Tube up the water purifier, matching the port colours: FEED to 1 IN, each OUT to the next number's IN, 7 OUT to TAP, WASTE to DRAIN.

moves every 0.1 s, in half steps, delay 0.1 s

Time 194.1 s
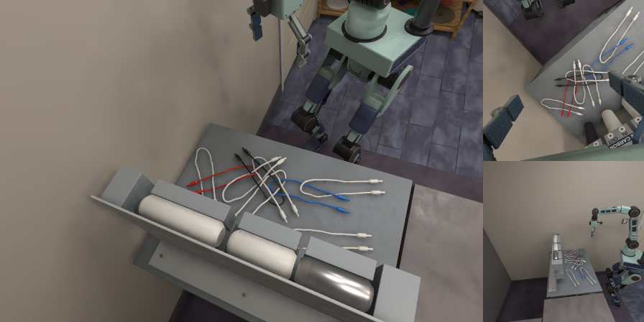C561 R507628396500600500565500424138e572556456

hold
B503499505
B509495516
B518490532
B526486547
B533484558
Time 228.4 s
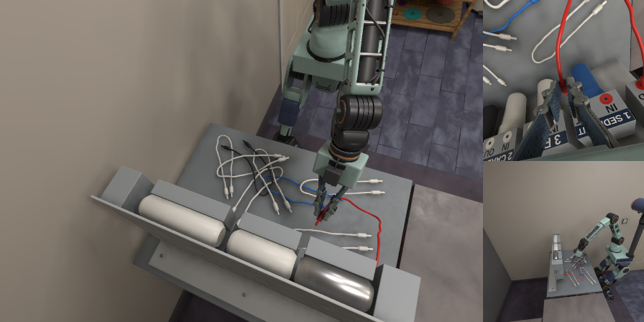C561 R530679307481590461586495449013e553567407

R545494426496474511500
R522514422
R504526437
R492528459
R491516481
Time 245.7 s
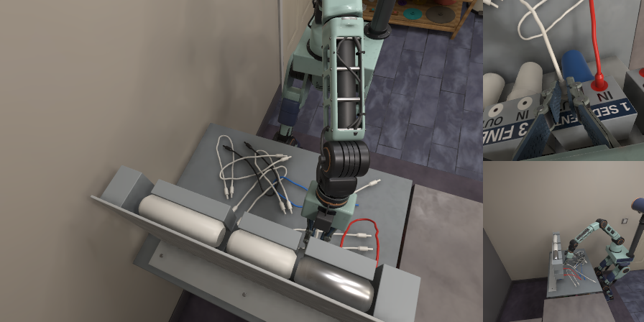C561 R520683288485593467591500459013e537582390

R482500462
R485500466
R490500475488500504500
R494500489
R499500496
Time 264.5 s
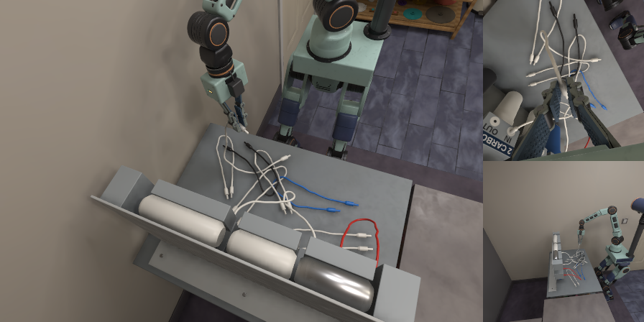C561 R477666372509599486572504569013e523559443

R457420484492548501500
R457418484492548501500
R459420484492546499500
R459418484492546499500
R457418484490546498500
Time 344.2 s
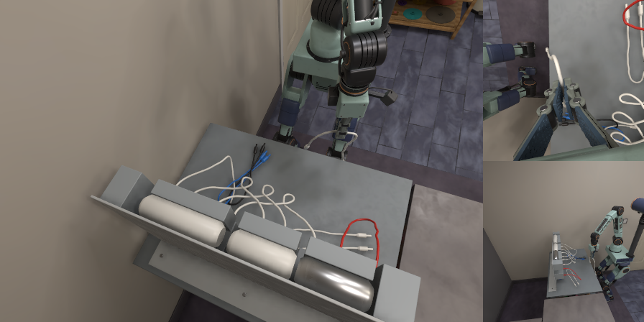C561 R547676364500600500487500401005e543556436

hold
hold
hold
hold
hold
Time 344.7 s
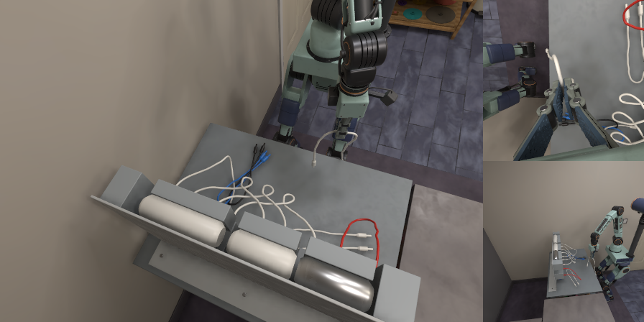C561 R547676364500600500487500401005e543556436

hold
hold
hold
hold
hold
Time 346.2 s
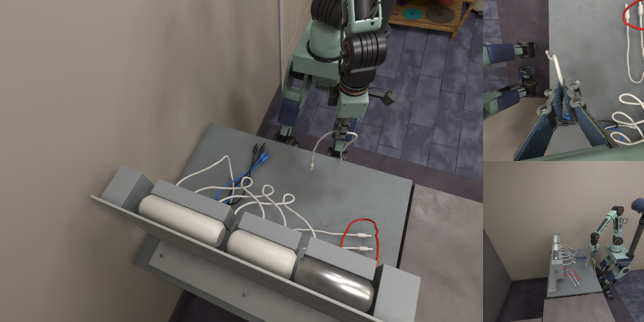C561 R547676364500600500487500401005e543556436

hold
hold
hold
hold
hold
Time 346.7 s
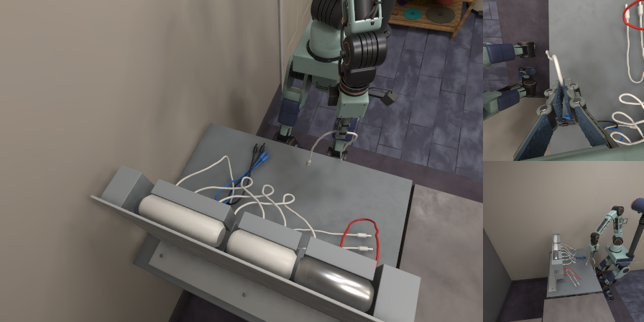C561 R547676364500600500487500401005e543556436

hold
hold
hold
hold
hold
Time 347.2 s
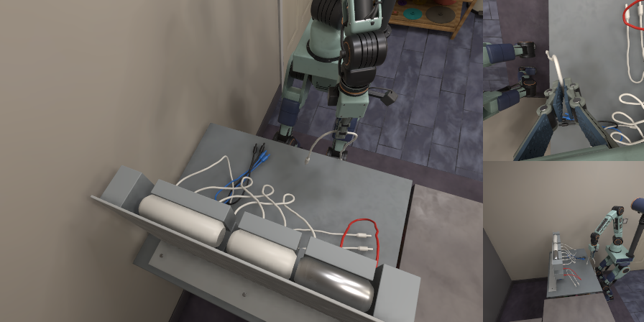C561 R547676364500600500487500401005e543556436

hold
hold
hold
hold
hold
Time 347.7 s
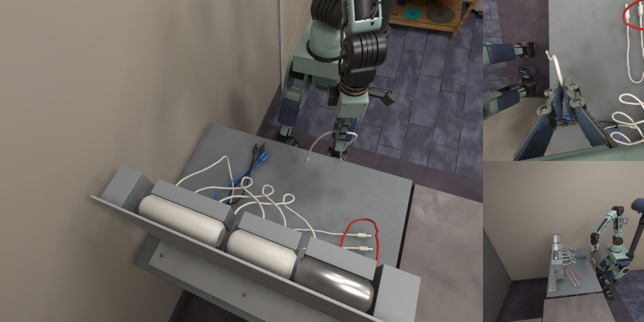C561 R547676364500600500487500401005e543556436

hold
hold
R490474502
R476446502
R460422500500502500500
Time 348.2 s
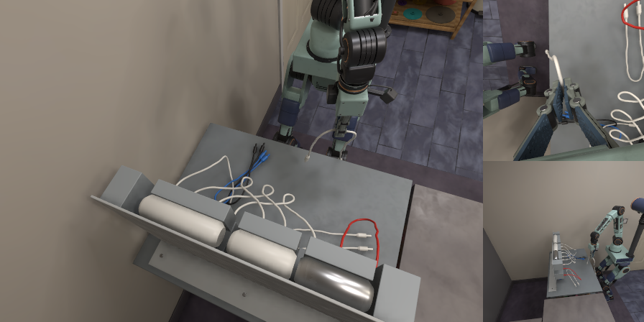C561 R546672364500600500488500401005e545555437

R443412497
R422428490500504500500
R412460481
R435508462502506500500
R480554447502506500500
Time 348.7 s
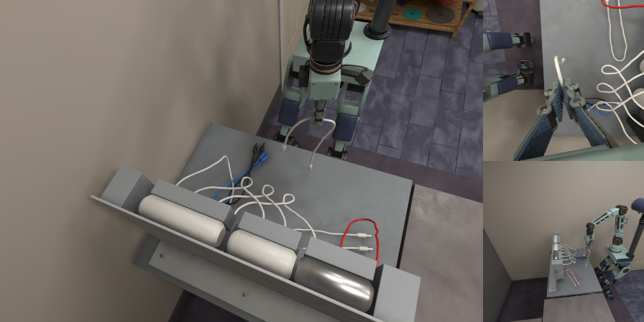C561 R529655362500600499485499401005e547554442

R530576443500506502500
R563578450498506502500
R578578455498506502500
R578578457498506500500
R576580458498506500500e486534425
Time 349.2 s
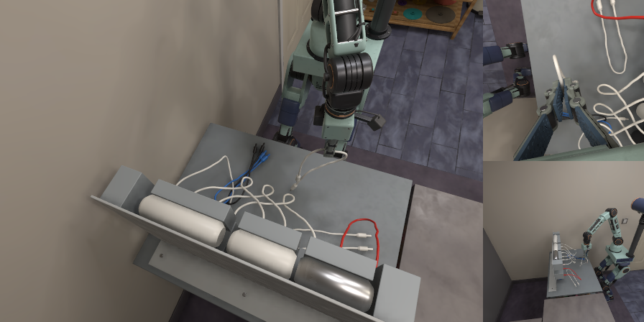C561 R537673348500600501479501402005e534560424

R577582460498506500500
R573584462498506498500
R571588465498506498500
R568588467498504500500
R566592467498504500500
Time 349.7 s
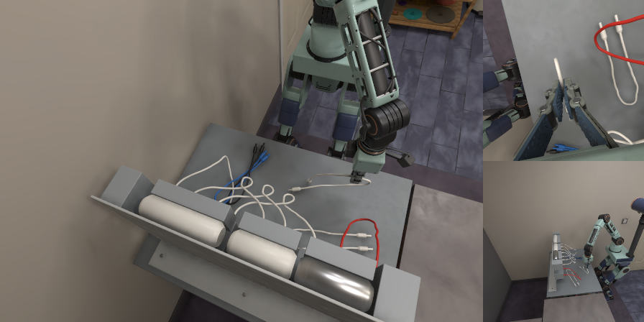C561 R558699337500600501473501404005e534572402

R564594468498504500500e529562427
R560594470498504498500
R555588473498504498500
R551576474
R539558480498500500500
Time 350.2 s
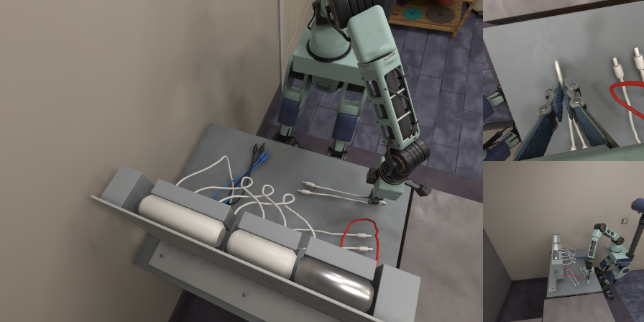C561 R575724329500600501470501405005e543589383

R526542488
R513522494
hold
hold
R500498500
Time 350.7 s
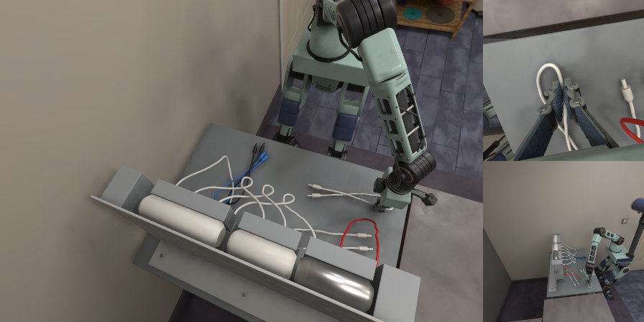C561 R580731326500600500470500405005e549597377

hold
hold
hold
hold
hold
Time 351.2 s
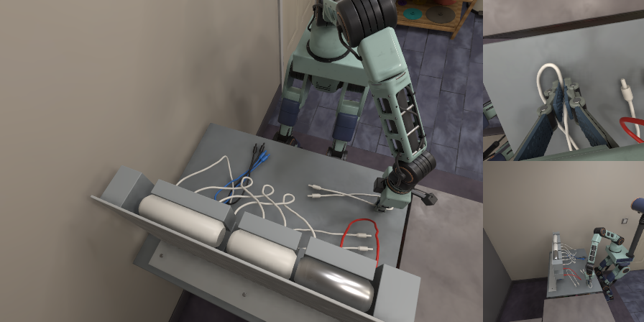C561 R580731326500600500470500405005e549596377

hold
hold
hold
hold
hold
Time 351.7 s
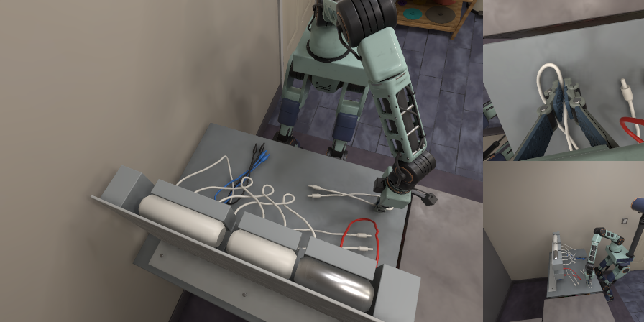C561 R580731326500600500470500405005e549596377

hold
hold
hold
hold
R500500500500500500515
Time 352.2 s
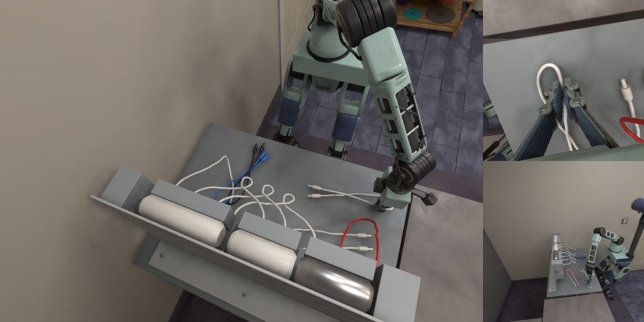C561 R580731326500600500470500405005e549596377

hold
hold
hold
hold
hold
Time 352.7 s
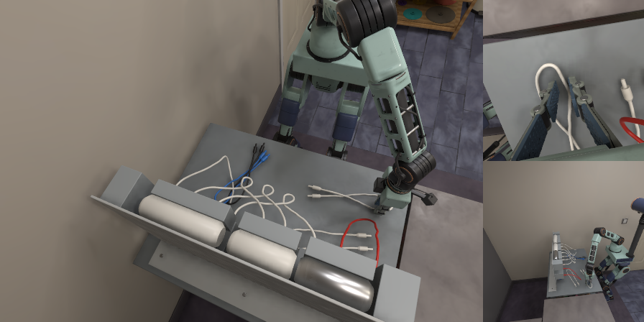C561 R580731326500600500470500405020e549596377

hold
hold
hold
hold
hold
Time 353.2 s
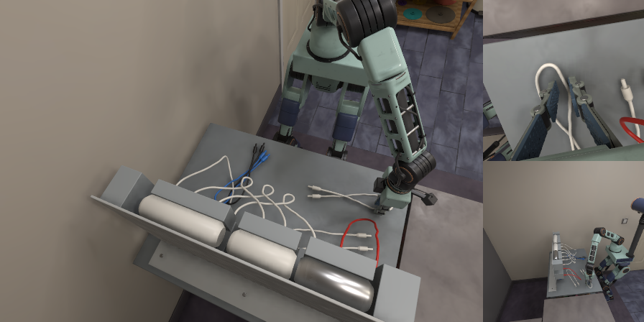C561 R580731326500600500470500405020e549596377

hold
hold
hold
hold
hold
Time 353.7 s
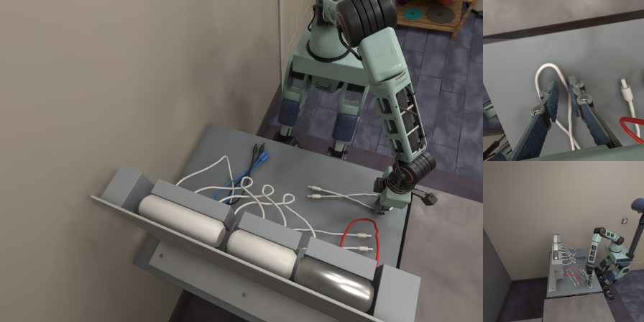C561 R580731326500600500470500405020e549596377

hold
hold
hold
hold
R492474503500500500503
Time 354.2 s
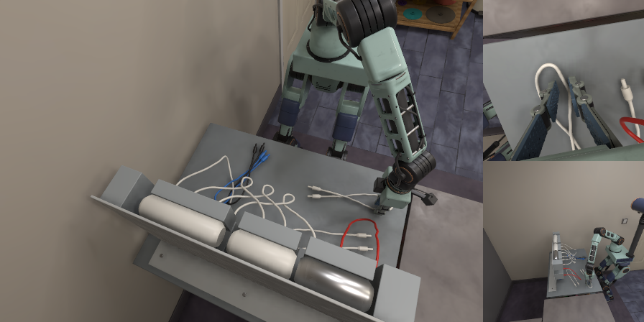C561 R580731326500600500470500405020e549596377

R479448507500502500500
R448436516500508500500e463452538
R419438525500516502500e453446548
R401444530501524504500e456446553
R396452532501528504500e464450552
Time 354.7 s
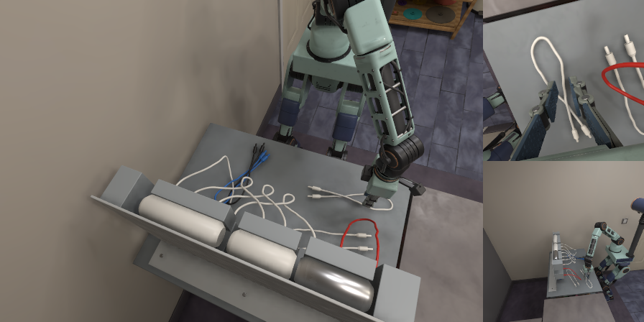C561 R569719329499600499464499407023e542586385

R394460533499532506500e468456552
R394462533499534506500e472462551
R394466533499534504500
R392468533499534506500
R396474532499534506500
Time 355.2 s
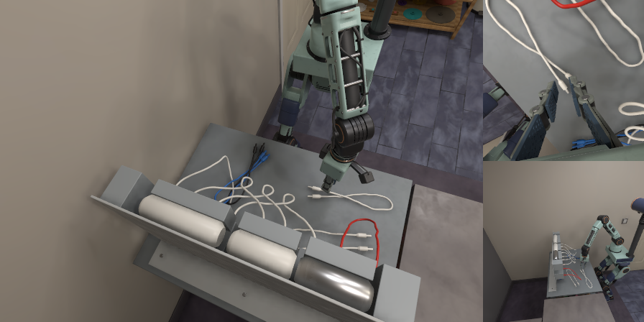C561 R540707338495600498438495422023e533574400

R394478533497536507484
R390482533497538507500
R392484533497536505500e474490528
R390490533497534505500e469494525
R390494533495534507500e475498520
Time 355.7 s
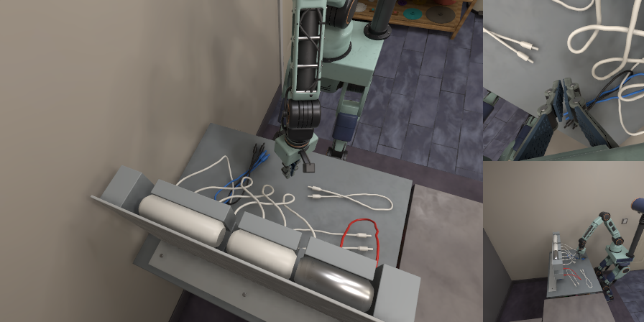C561 R507701348489599498414490450004e528569410

R388498534495534507500
R388502534495532505500
R388512534495528505500
R393522531497524505500
R405540525497518505500
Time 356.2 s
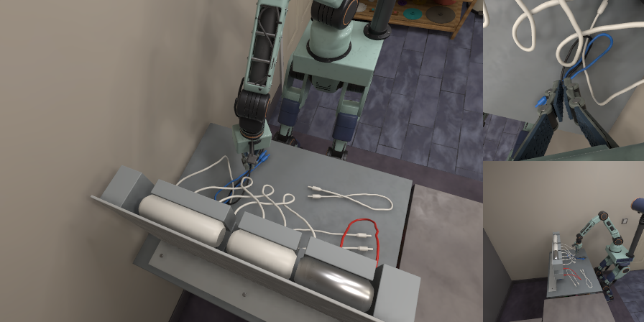C561 R480701357485599497404485476004e519570414

R428552517498510502500
R455554511
R482546501e475526484
R496526499
R500508500
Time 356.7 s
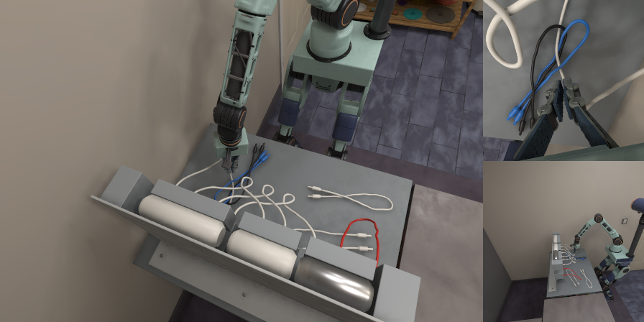C561 R463714361484599498403483485004e509579410

hold
hold
R500500500500502500518
hold
hold
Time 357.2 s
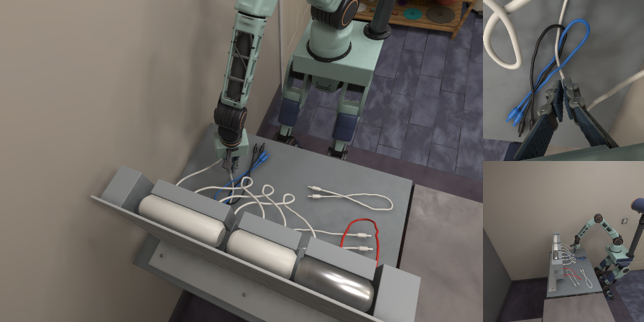C561 R463715361483599498403483485006e508579409

hold
hold
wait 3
R497516507
R494534513
R491540509
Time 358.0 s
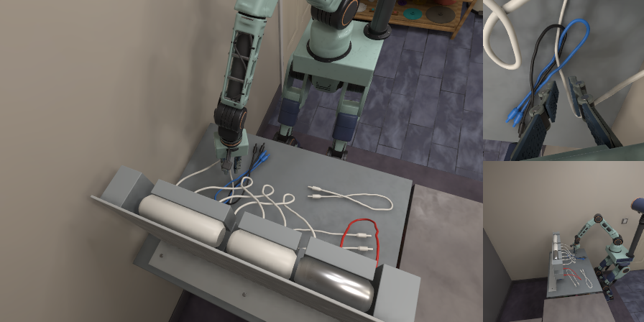C561 R463716362483599498403483486022e508580409

R492534501
R496522499
R498514500
hold
hold
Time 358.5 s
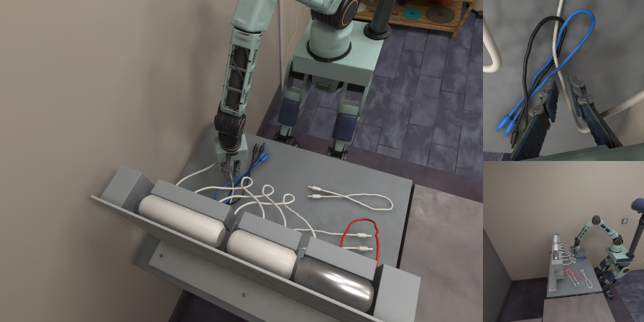C561 R461724363483599498403483485022e505584405

R500500500500500500485
hold
hold
hold
R500500500500500500497
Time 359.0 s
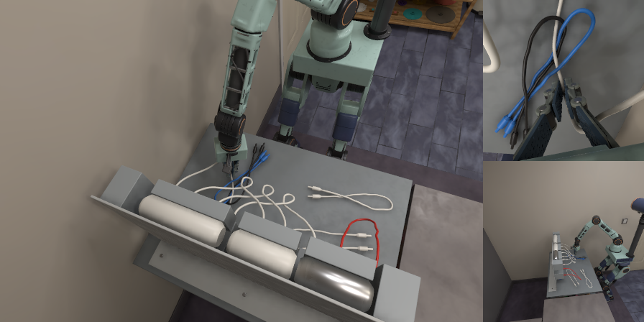C561 R461724363483599498403483485005e505584405

hold
hold
R500500500500500500508
R498496500
R492474503
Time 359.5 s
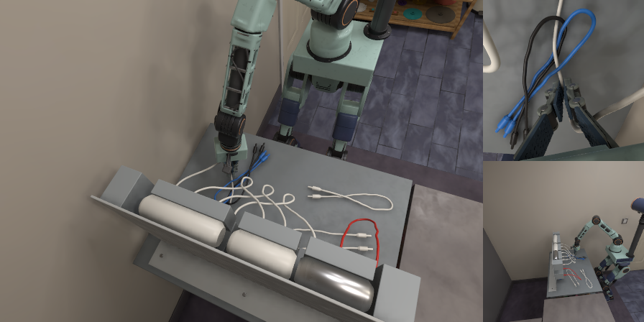C561 R461724363483599498403483485005e505584405

R483450507500498500500
R476426512500490500500e502464550
R472414513504482499500e501462559
R472416513506468501500
R475430510508454501500
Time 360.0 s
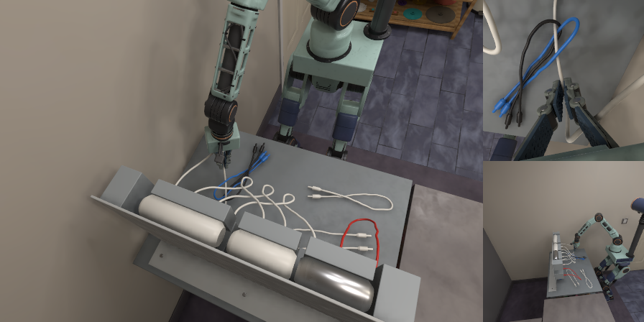C561 R457712365483598497404483480005e506577415

R479438509510448498500
R481442509510448498500
R481446509510448500500
R481448507510448500500
R481446507510446498500
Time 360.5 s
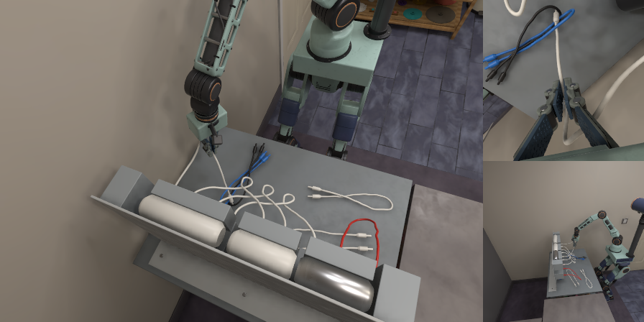C561 R450692368484599498425486436005e506572426

R483446509508446499500e493494531
R481446509508446501500
R481446509508448501500
R481444507510448498500
R479442507510448498500
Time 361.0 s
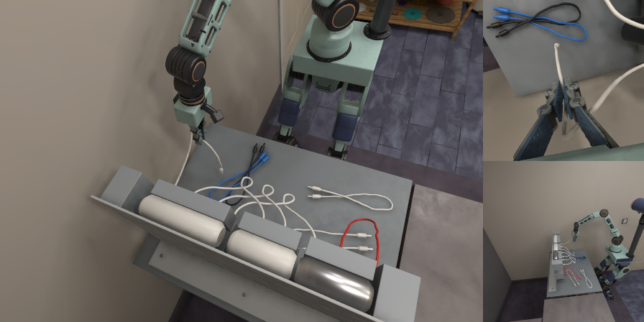C561 R445677370485599498466493406005e505570433

R479440509508452499500
R481442509506460499500
R483450507504474499500
R487462506502488500500
R492480503
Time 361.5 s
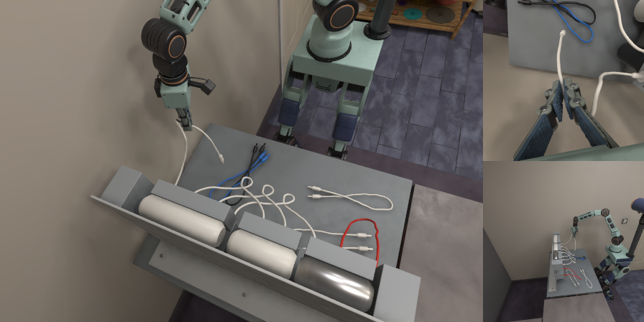C561 R440661372486599499504500400005e505569437

hold
R500500500
R500500500
hold
hold
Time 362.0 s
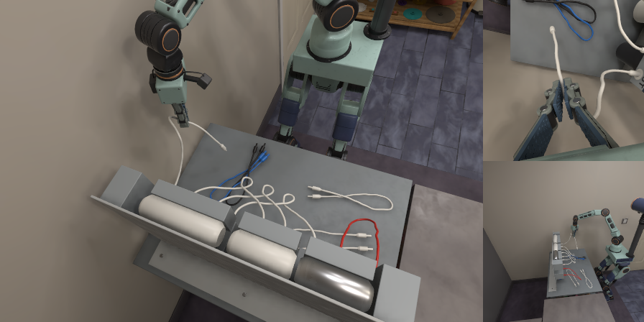C561 R439658373486599499506500400005e505569437

hold
hold
hold
hold
hold
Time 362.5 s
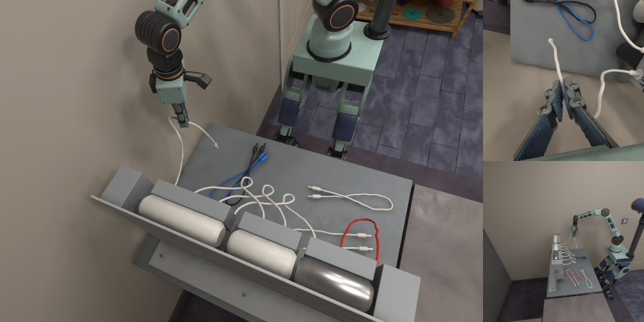C561 R439658373486599499506500400005e505569437

hold
hold
hold
hold
hold
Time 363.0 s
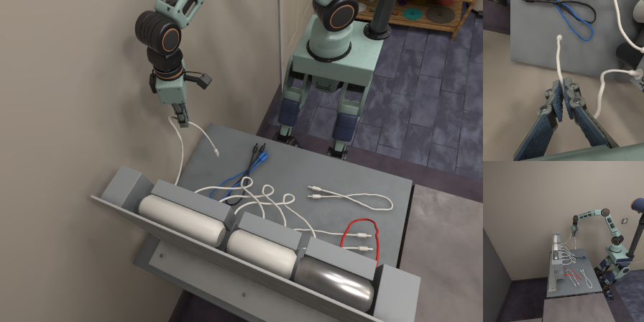C561 R439658373486599499506500400005e505569437

hold
hold
hold
hold
hold
